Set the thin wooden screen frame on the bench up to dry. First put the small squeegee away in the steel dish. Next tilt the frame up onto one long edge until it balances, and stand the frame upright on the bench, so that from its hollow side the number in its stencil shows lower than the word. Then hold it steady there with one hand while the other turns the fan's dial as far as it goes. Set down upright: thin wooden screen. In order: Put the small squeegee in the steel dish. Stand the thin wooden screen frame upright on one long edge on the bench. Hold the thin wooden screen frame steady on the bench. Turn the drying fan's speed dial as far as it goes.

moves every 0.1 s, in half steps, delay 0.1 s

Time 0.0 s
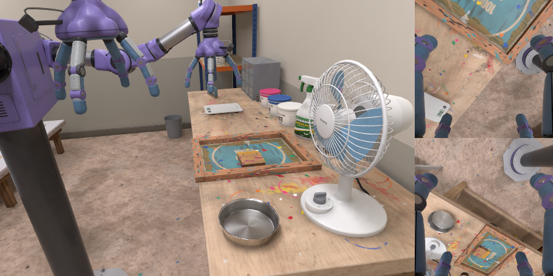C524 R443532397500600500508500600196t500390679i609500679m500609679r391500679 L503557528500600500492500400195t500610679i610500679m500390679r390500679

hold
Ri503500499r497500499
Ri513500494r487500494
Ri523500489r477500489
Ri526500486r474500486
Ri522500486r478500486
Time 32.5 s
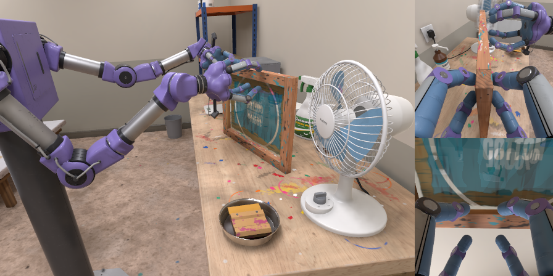C524 R535546478590503543472430566072t500454679i546500678m500546679r454500678 L518550539540534415446434448032t500526677i526499676m502475676r475502676

R468522428475496521500 L500502500
R484528429471494526500
R497534432471496526500 Lt501491495i490510494r508493496
R504538430471496526500
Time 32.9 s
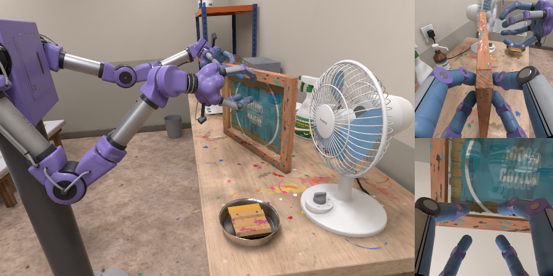C524 R528551463587525542480439577072t500454679i546500678m500546679r454500678 L518550539540534415446434448032t500527677i526500677m502475676r475502676

R506538430471496526500
R508540427471496526500
R508540427471498528500
R506538426471498528500
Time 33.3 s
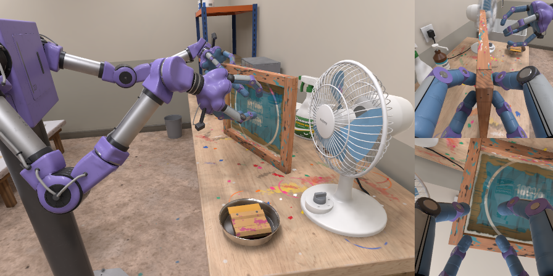C524 R529561448580548537487453588072t500454679i546500678m500546679r454500678 L518550539540534415446434448032t500527677i526500676m502475676r475502676

R504536424473496527500 Li490509495m492508495r507492496
R502536424473496527500
R498534424473496527500
R496534426473496527500
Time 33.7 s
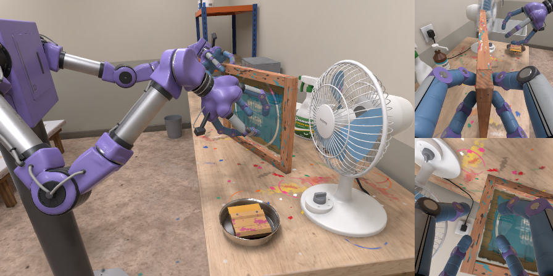C524 R529569431567569527493469595072t500454679i546500678m500546679r454500678 L518550539540534415446434448032t500527677i526500676m502475676r475502676

R496532424473496527500
R496530424473494527500
R496528422473494527500
R496528420473494527500 Lt501490495m491508496r507492497
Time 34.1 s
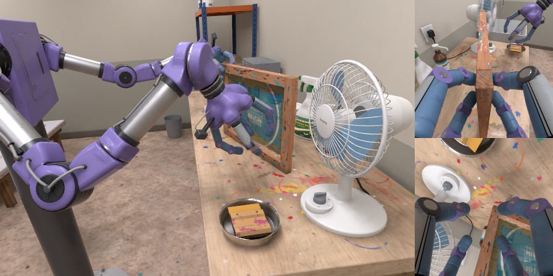C524 R528577414551585515493487599072t500454679i546500678m500546679r454500678 L518550539540534415446434448032t500526677i526500676m502475676r475502676

R498530420473494525500
R498530422471494526500
R498534422471496528500
R498538426473496527500
